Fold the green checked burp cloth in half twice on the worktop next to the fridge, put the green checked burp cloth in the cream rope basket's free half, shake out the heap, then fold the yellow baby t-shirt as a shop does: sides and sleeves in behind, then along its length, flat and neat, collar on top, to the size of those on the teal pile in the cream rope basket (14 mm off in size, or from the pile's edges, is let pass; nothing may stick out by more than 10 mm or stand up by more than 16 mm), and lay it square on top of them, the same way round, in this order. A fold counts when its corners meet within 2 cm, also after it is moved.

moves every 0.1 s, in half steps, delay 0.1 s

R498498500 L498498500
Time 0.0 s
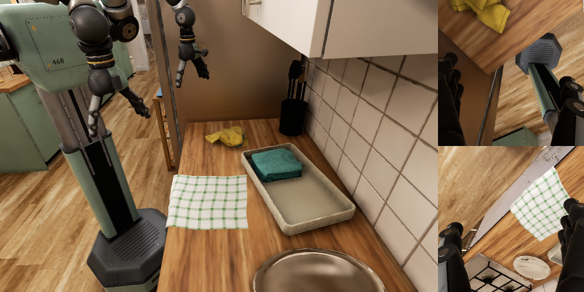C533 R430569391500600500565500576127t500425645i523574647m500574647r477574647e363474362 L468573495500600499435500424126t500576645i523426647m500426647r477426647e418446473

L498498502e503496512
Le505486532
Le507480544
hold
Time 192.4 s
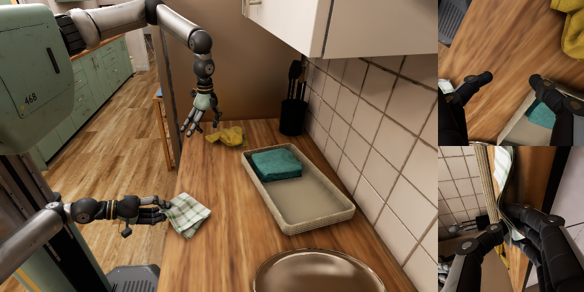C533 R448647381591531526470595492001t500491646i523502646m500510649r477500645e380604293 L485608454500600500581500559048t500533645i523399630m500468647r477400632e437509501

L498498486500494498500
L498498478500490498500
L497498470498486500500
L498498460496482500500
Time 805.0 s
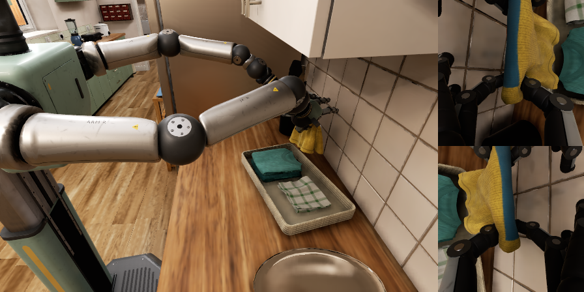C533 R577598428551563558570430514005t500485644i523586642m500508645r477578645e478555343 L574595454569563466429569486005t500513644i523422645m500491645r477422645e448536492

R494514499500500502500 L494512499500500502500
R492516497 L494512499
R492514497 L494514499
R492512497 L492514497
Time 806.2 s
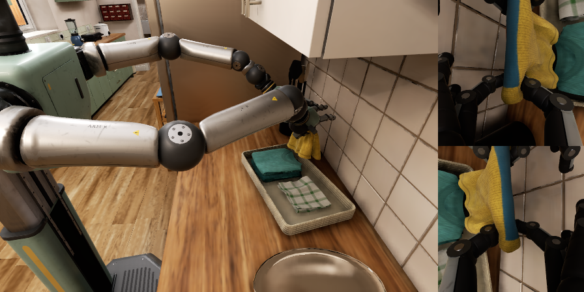C533 R576603428550564558572432514005t500485644i523586642m500508645r477578645e478559343 L572601454568565466428568486005t500513644i523422645m500491645r477422645e448539492

hold
R494498499
L494498501
R494498497
L496496498
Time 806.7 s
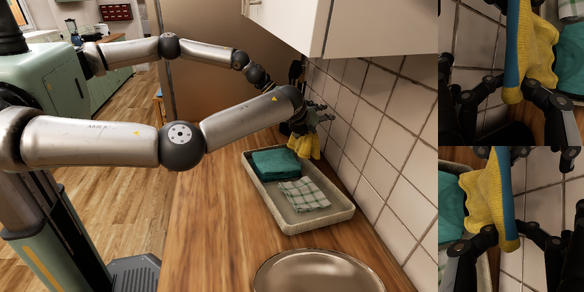C533 R576603428550564558572432514005t500485644i523586642m500508645r477578645e478559343 L572601454568565466428568486005t500513644i523422645m500491645r477422645e448539493

hold
hold
hold
hold
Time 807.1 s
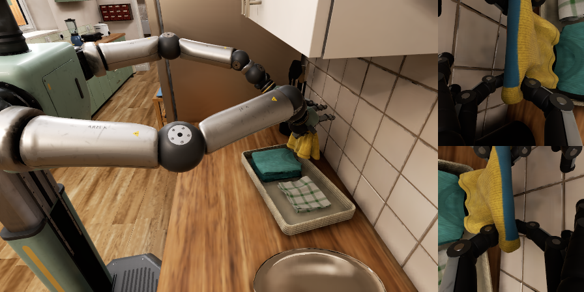C533 R576603428550564558572432514005t500485644i523586642m500508645r477578645e478559342 L572600454568565466428568486005t500513644i523422645m500491645r477422645e448539493

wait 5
R494498499 L496498498
R492498497 L494498499
R490498497 L492500497e503498494
R487500495 L488500497
R485500496 L485500496
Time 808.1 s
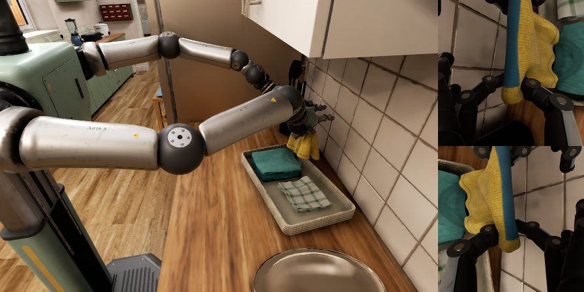C533 R575603428550564558572432514005t500485644i523586642m500508645r477578645e477560341 L571601453568565466428568486005t500513644i523422645m500491645r477422645e448538493

R483500496 L485500496
R483502496500500502500 L483502496
R483504494 L483502496500500502500
R481502496e501500492 L483502494
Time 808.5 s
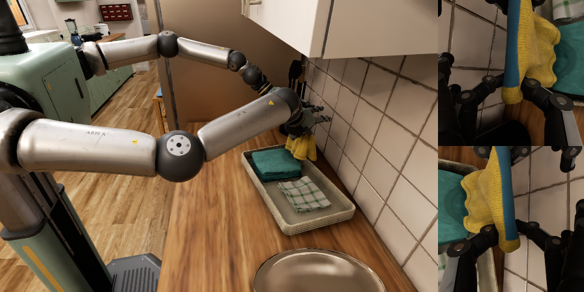C533 R572604427550565558572432514005t500485644i523586642m500508645r477578645e477562338 L568602453568565466428568486005t500513644i523422645m500491645r477422645e446538496

R481502496498500502500 L483502494
R483500494 L481502496
R481502496 L483500496498500502500
R481504496 L483502496
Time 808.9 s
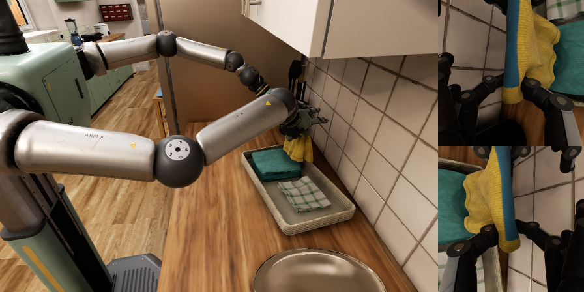C533 R569605426549566557573433514005t500485644i523586642m500508645r477578645e477562335 L565603452568565466427567486005t500513644i523422645m500491645r477422645e445538498

R483502494500500502500 L483504496
R483502494 L483504496500500502500
R483504496500498502500 L481502496
R481504496 L481502496500500502500
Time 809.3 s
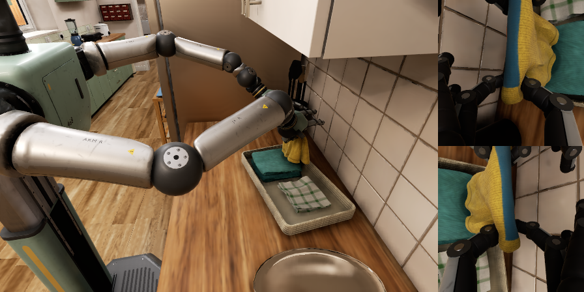C533 R566606425548566557574434514005t500485644i523586642m500508645r477578645e477564332 L562604451566566465426566485005t500513644i523422645m500491645r477422645e444538500

R483502496500500502500 L483504496
R483502496 L486502498
R485502496498500502500 L486502498498500502500
R488502497 L488502497
